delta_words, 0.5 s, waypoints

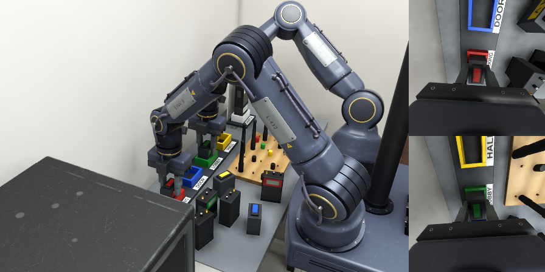R 12 704 1081, 0 100 0, 90 0 -44, 35. L -90 704 877, -1 100 0, 90 1 -44, 35. Base. Camera 763, 0 52 86, 100 -1 0

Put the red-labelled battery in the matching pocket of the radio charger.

R right 0 tipaway 0 open 11 L down 2 away 1 tipaway 0 open 11 B500500500
